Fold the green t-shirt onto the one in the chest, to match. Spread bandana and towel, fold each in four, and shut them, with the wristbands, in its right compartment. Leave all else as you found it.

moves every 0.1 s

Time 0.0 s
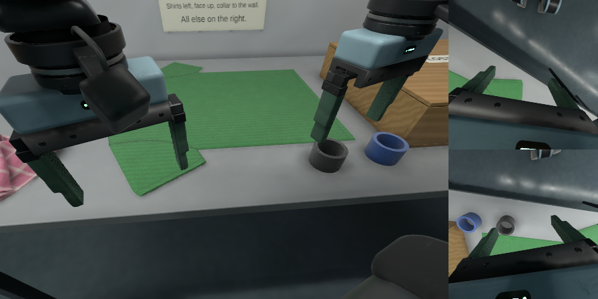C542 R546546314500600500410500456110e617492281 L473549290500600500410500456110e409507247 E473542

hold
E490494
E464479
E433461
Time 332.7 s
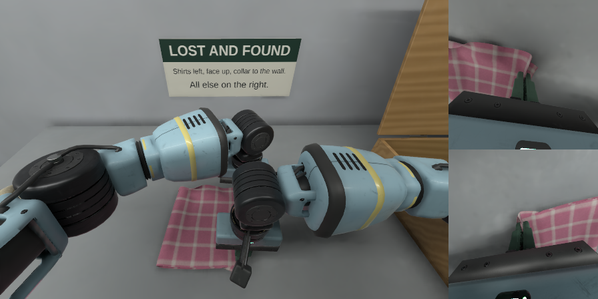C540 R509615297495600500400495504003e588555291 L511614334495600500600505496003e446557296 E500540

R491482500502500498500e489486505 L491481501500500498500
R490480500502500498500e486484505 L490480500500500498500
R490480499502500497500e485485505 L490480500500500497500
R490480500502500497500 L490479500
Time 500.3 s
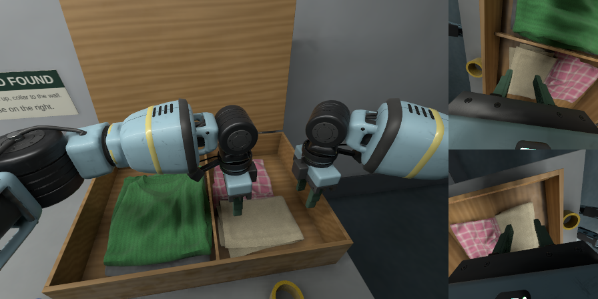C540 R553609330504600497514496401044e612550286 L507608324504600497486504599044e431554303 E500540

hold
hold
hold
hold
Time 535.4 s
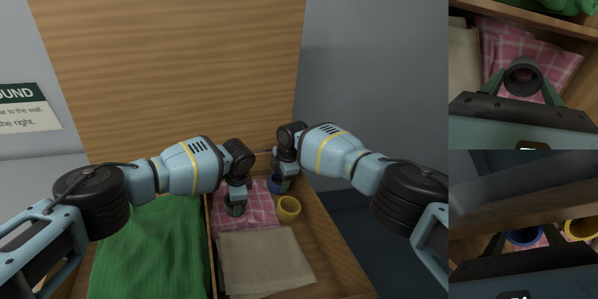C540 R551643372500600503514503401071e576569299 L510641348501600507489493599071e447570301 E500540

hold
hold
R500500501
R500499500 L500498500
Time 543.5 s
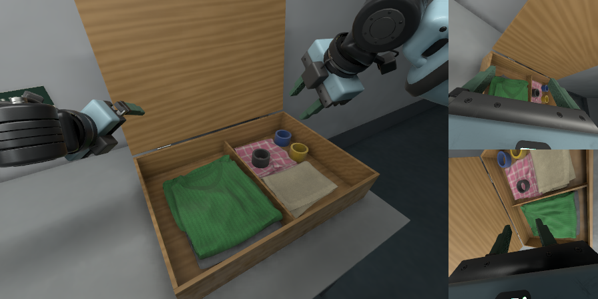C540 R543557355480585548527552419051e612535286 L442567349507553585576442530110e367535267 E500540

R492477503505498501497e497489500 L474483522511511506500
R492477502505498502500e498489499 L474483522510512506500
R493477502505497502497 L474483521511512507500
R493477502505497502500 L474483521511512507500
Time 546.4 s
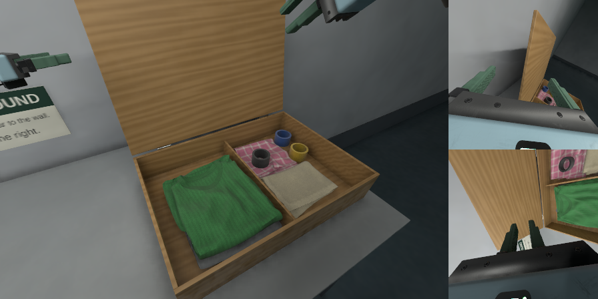C540 R530516359464564568530577443024e604522287 L398538386559506581581487442110e368525264 E500540

hold
L505500508
Re500501500 L511501516e508506515
L515502519e510508518
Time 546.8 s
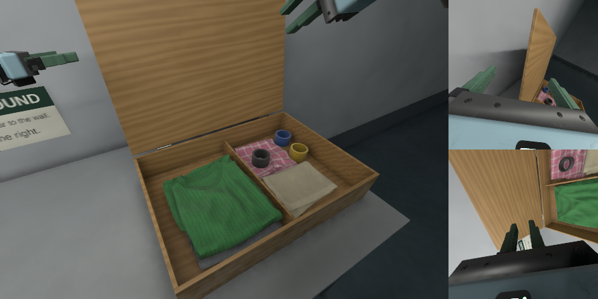C540 R530516359464564568530577443024e605522287 L401538389559506581581487442110e370526268 E500540

Re501498498 L513502519e510508516
L513501518
L512500518
L513502518
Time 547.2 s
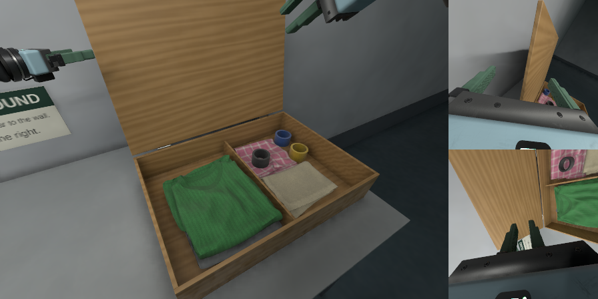C540 R530516359464564568530577443024e605521287 L406539397559506581581487442110e376529276 E500540

L513502519
L513501519
L513501516500500500495
L513499506
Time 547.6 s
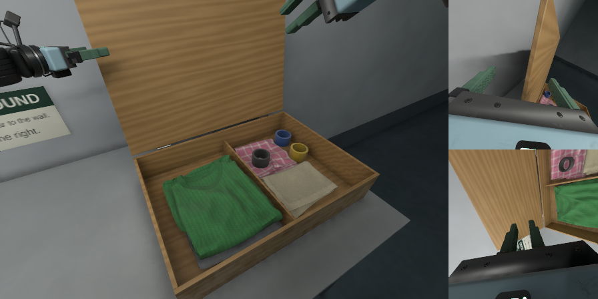C540 R530516359464564568530577443024e605521287 L412540405559506581580487442110e383530283 E500540

L513498496
L511497491500499500495
L509499492
L507499495500500500495
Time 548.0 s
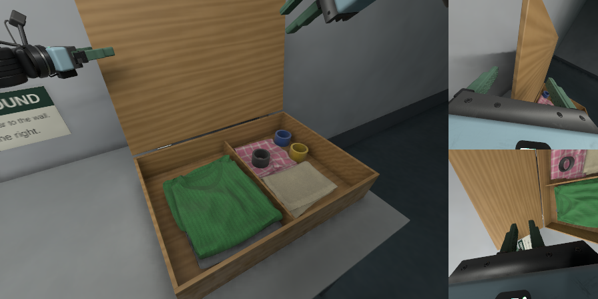C540 R530516359464564568530577443024e605521287 L418539402558506581581486443095e381529281 E500540

L505499497
L505499495502501501495
L505499492503502502500
L506499490503502502495
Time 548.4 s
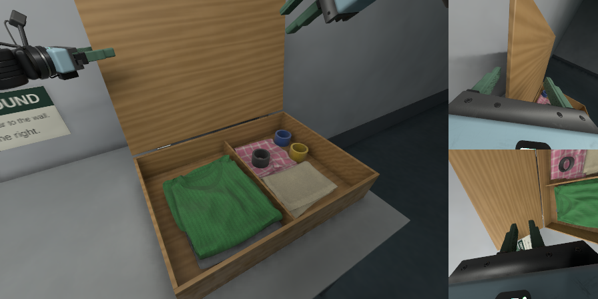C540 R530516359464564568530577443024e605521287 L420539400560505580580490441085e379529279 E500540

L507497489504501502500
L508498488504502502495
L508498488504502502500e492502491
L510498487504502502495e493501493
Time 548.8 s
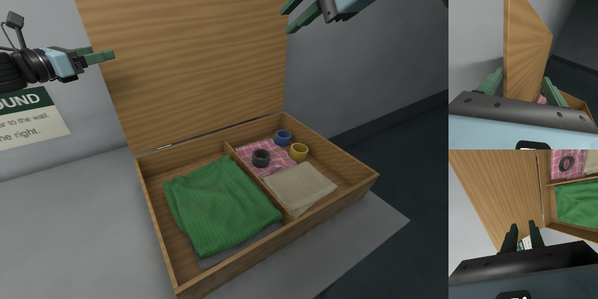C540 R530516359464564568530577443024e605521287 L423538395561502579579495440080e375531275 E500540

L510498487504502502500
L510499488504502502495
L509499489504502502500
L508499490504502502495
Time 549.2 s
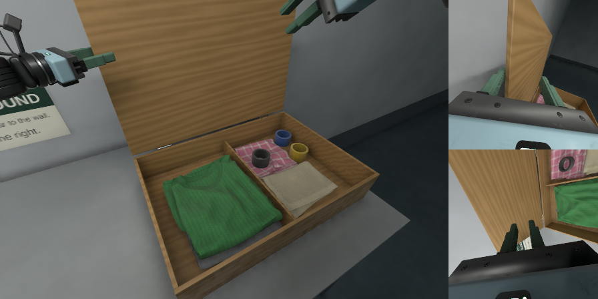C540 R530516359464564568530577443024e605521287 L426537389562499578578502438066e372533272 E500540

L507499491503502502500
L507500491503502502495
L507500491503502502500
L506501491503502502495
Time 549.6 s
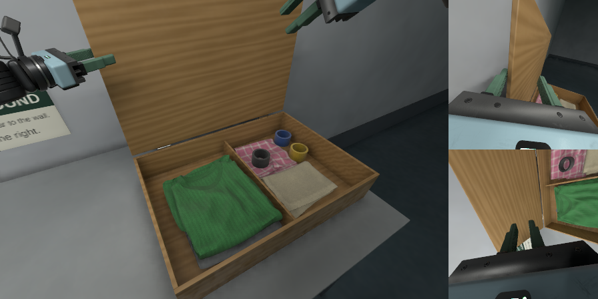C540 R530516359464564568530577443024e605521287 L428537386564497577577506436062e369535270 E500540

L507501489504502502500
L507501488504501503495
L508501486504502503500
L509501484506502504495
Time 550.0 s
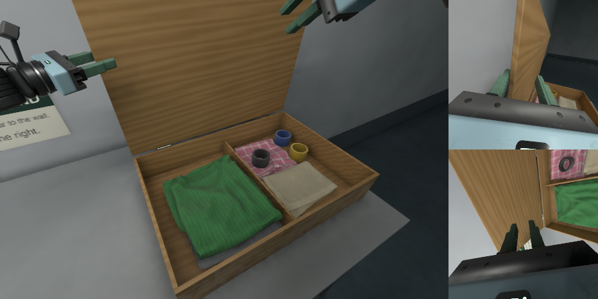C540 R530516359464564568530577443024e605521287 L432537380567495574574514435047e367538267 E500540

L510503482507503504500
L512504480507503504495
L512504479507503505500
L512505478507503506500
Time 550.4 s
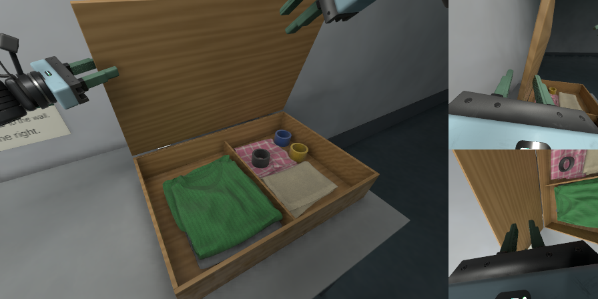C540 R530516359464564568530577443024e605521287 L437539370570492571570527434042e364543263 E500540

L513507478508503505500
L513508479508503505500
L512509480507503505500e496507492
L511508481507503505500e496506492
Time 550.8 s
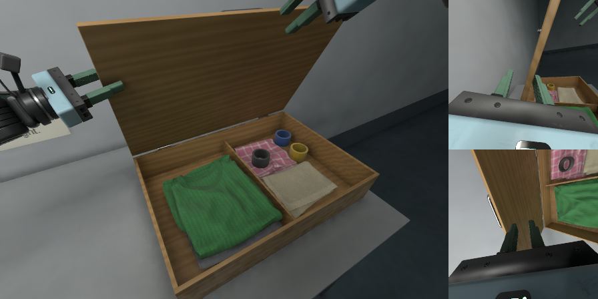C540 R530516359464564568530577443024e605521287 L443543361574490566564540434042e361548258 E500540

L511509481507503506500
L511511481507502506500
L511511482507502505500
L510511483506502505500
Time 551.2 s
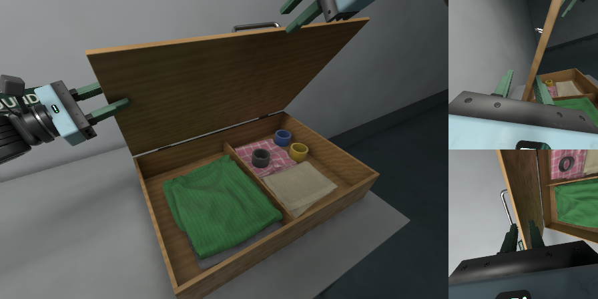C540 R530516359464564568530577443024e605521287 L447547353577489562558551437042e360552255 E500540

L508510486506502505500e499512494
L507508490505502504500e500511497
L505507492504501502500e500509497
L504505494503500502500e500507498
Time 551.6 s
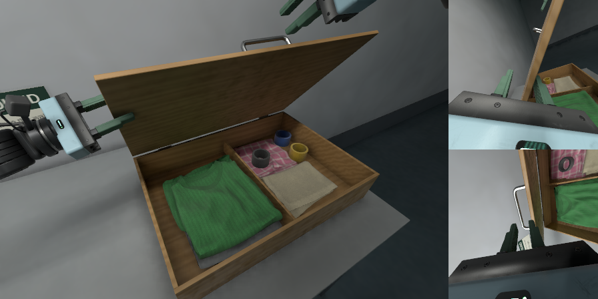C540 R530516359464564567530577443024e605521287 L450551347580489559553559439042e359556253 E500540

L502503498502500502500e500505499
L501501500
hold
hold
hold
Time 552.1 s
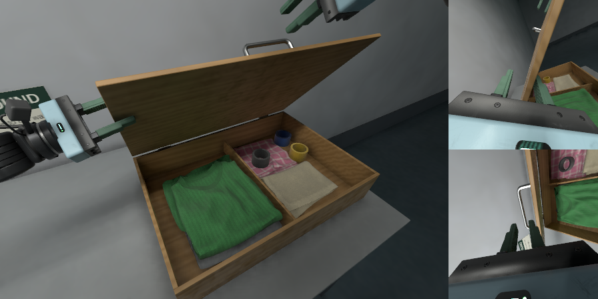C540 R530516359464564568530577443024e605521287 L451552345581490558551561440042e359557252 E500540

R497507507
R493513514500499500500
R491516517
R491514516
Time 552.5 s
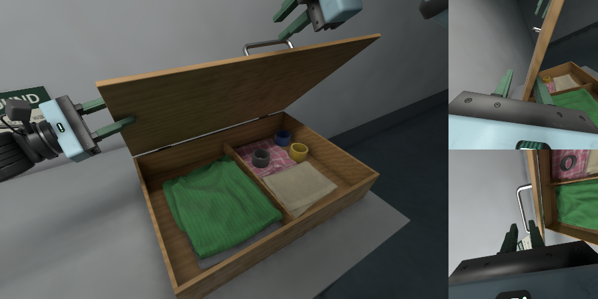C540 R528520363463564567531577443024e602523289 L451552345581490558551561440042e359557252 E500540

R491514516
R492514516
R493512513
R495510510
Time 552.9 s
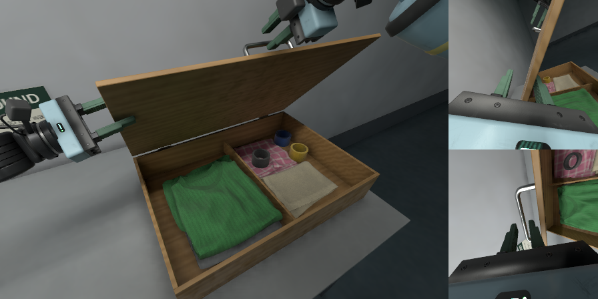C540 R524526370463564567531577443024e599526292 L451552345581490558551561440042e359557252 E500540

R495507508
R496507508
R496508508
R495508508
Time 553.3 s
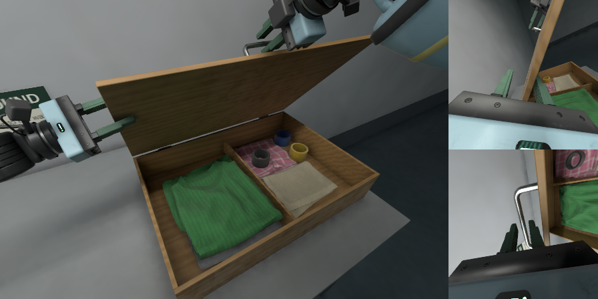C540 R523529373463564567531577444024e596528294 L451552345581490558551561440042e359557252 E500540

R497505505
R499501502
hold
R500500500500500500495
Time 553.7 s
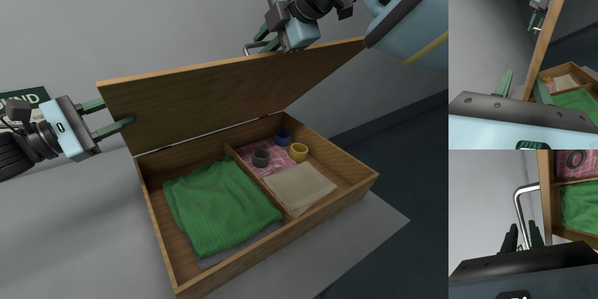C540 R522531375464564567531577444024e595528294 L451552345581490558551561440042e359557252 E500540

hold
R500500500500500500495
R500500500500500500495
hold
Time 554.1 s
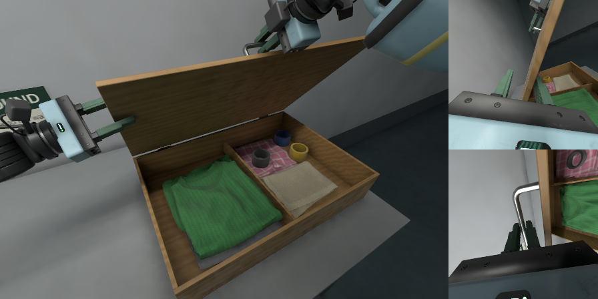C540 R522531375464564567531577444014e595528294 L451552345581490558551561440042e359557252 E500540

R500500501500500500496
hold
R500499501500500500497
hold
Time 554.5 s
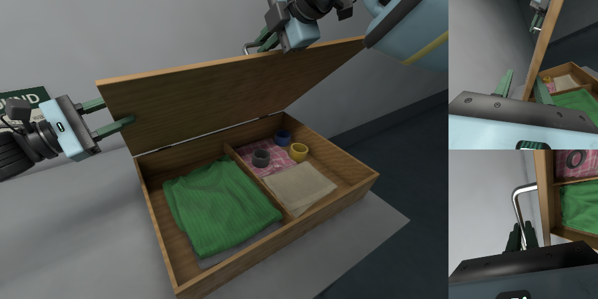C540 R522531375464565567530576443010e595528294 L451552345581490558551561440042e359557252 E500540

hold
hold
hold
L482500492
L466500483
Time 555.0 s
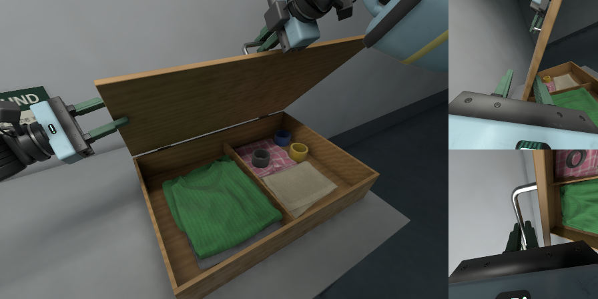C540 R521531375463565567530576443010e595528294 L448552344580490558552561440042e358556249 E500540

L458499478
L458500478
L460500478
L464500480
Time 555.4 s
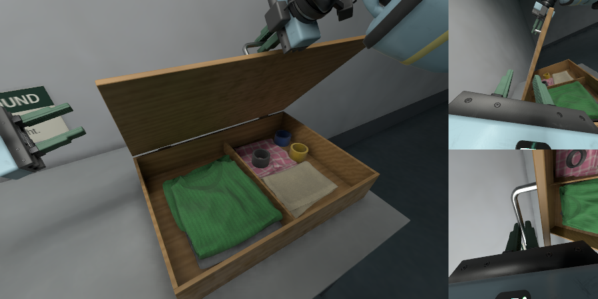C540 R522531375463564567530576443010e595528294 L428552333580489559552561440042e353550232 E500540

L477500488
hold
L500501500
hold
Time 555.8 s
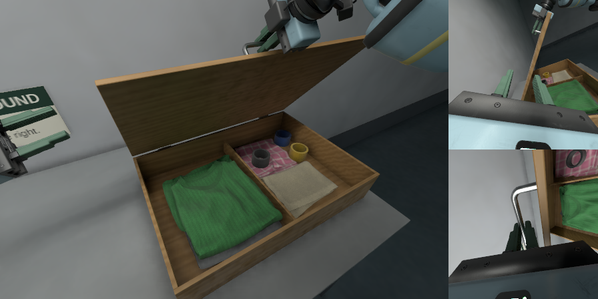C540 R522531375463565567530576443010e595528294 L425552331580489559552561440042e353547227 E500540

R501500499
R504504495
R507507489502499498500
R510511485e518503492
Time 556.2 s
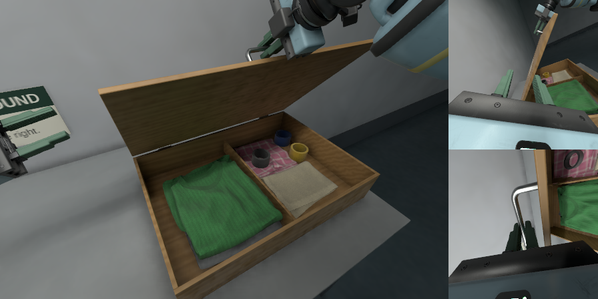C540 R523533371463564568530577444010e598530293 L425552331580489559552561440042e353547227 E500540

R511514482
R513518480
R515521478499500498500
R515523478
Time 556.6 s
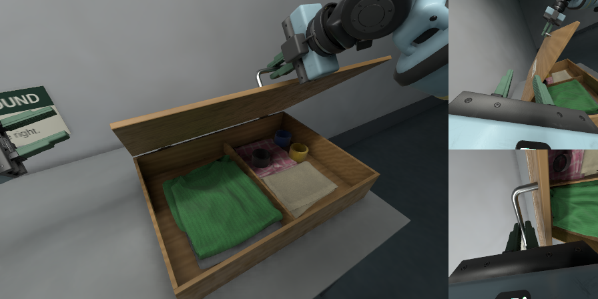C540 R528542362463565567530576443010e608533288 L425552331580489559552561440042e353547227 E500540

R515524479499500497500
R515525480498499497500
R515526481498500497500
R514527482498500497500
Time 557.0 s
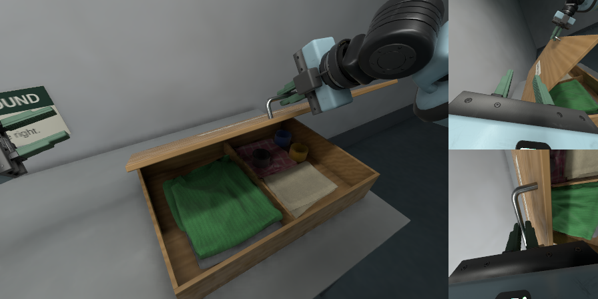C540 R533553353464567565532574441011e616539283 L425552331580489559552561440042e353547227 E500540

R514528483498500497500
R514529484498500497500e515507486
R514530485499500497500
R513530486499500497500
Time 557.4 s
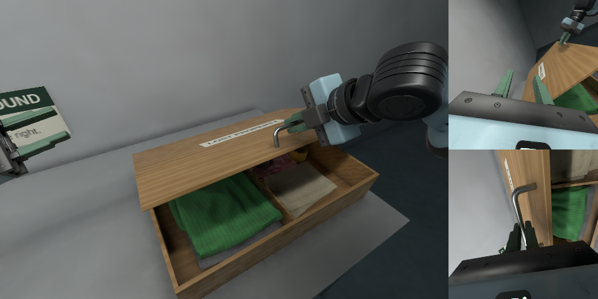C540 R538566345465570562533571438010e623543277 L425552332580489559552561440042e353547228 E500540

R513531487498500496500
R512531489498500497500
R512531490498500497500
R511531491498500497500
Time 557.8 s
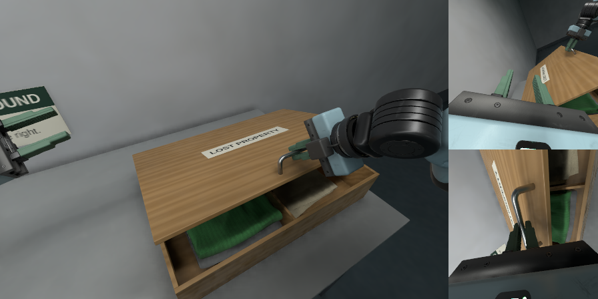C540 R541578339467573559535568436010e627549273 L425552332580489559552561440042e353547228 E500540

R510529493498500496500
R510528494
R509528495499500497500
R509527496498500497500
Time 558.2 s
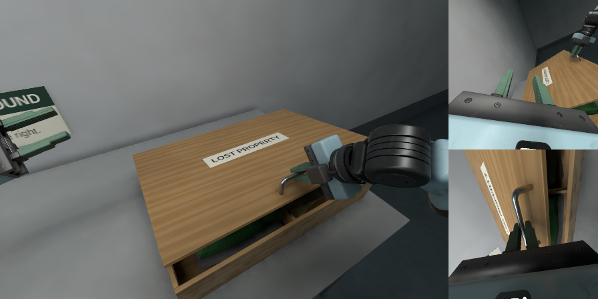C540 R543591334468576557536565433010e630554269 L425552332580489559552561440042e353547228 E500540

R508525498498500497500e502504497
R508523499499500497500
R507521500499500497500
R507519501499501497500
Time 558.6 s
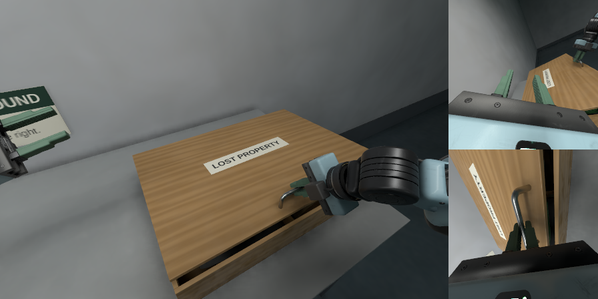C540 R545602331470579553537561430010e630556268 L425552331580489559552561440042e353547228 E500540

R506517502500500497500
R506514502500500497500
R505512503500500497500
R505511503
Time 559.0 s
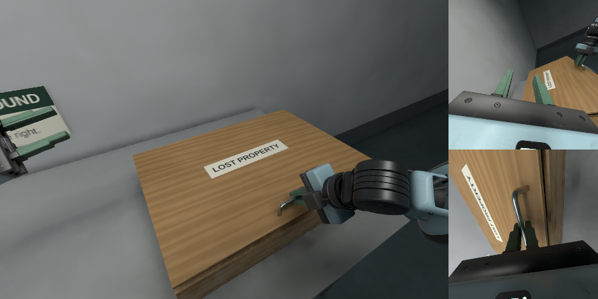C540 R546609330471581551538559429010e630559267 L425552331580489559552561440042e353547227 E500540

R505509504501500498500
R505508504500500498500
R505507504
R504506504
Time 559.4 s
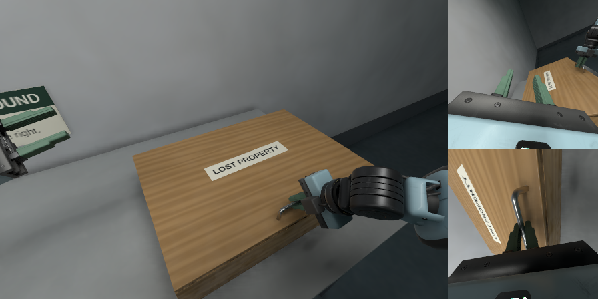C540 R546613330471581550538558428010e630561267 L425552331580489559552561440042e353547227 E500540

R504504505501500498500
R504501505
hold
hold
R504498505502500498512 L500500501500500500540
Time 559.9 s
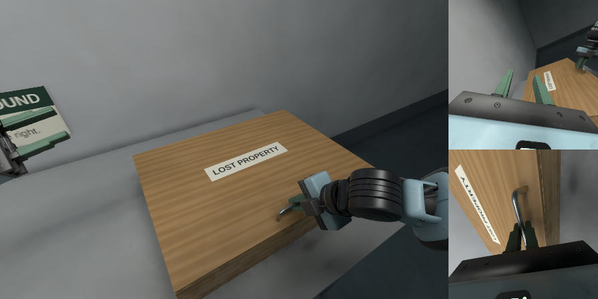C540 R546614330472582550539558428010e630561267 L425552331580489559552561440042e353547227 E500540

L500500501500500500540
L500500501500500500540
L500500500500500500540
L500500500500500500531
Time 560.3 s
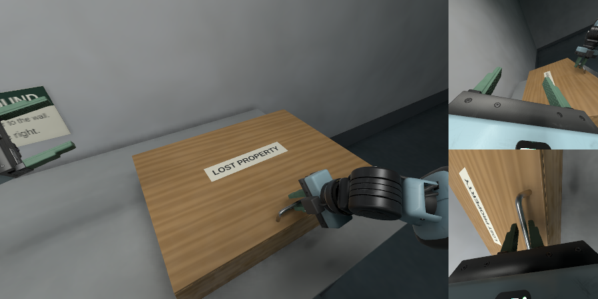C540 R547614331473581551539558429022e629561267 L425552331580489559552561440086e353547227 E500540

hold
L500500500
hold
R501497498
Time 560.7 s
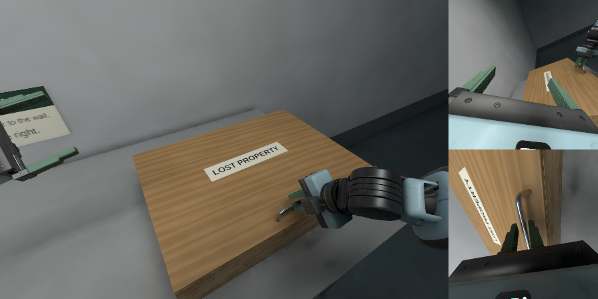C540 R547614331473581551540558429022e630561267 L425552331580489559552561440110e353547227 E500540

R503491494
R506483489
R509475484
R510471483500500500540
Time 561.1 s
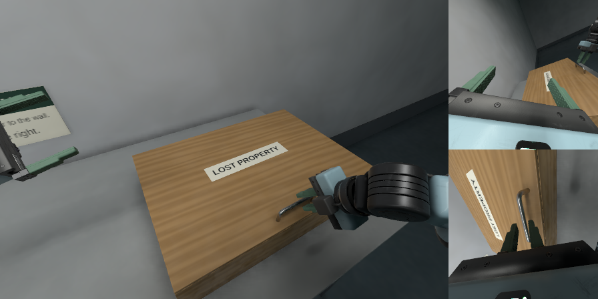C540 R549607326473581552539558429022e633558263 L425552331580489559552561440110e353547227 E500540

R507470487500500499540
R505472490499500499540
R504473491499500500540
R504473492500500500540e505485493
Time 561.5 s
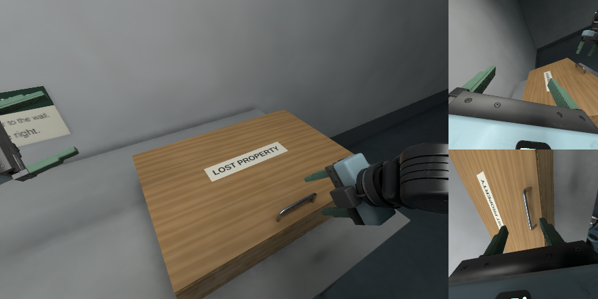C540 R552594321473582551540558429066e636552259 L425552331580489559552561440110e353547227 E500540

R504472493500500500540
R503471494500500500529
R503472494
R503468494
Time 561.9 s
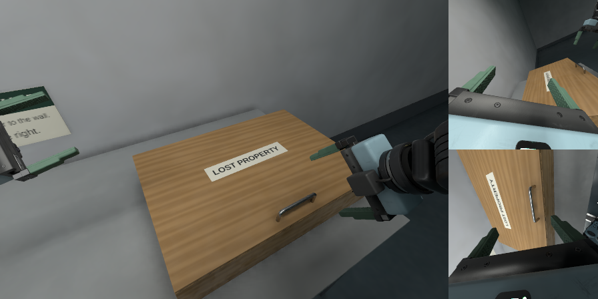C540 R554579318473581551539558429110e637547257 L425552332580489559552561440110e353547227 E500540

R503463494
R502469496
R500484498
hold
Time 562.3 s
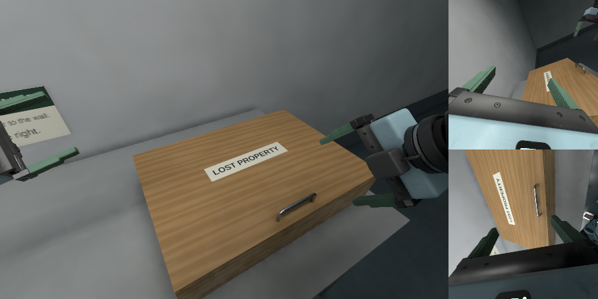C540 R554569316473581551539558429110e637542257 L425552332580489559552561440110e353547228 E500540

hold
hold
hold
R500500500500500499500
hold
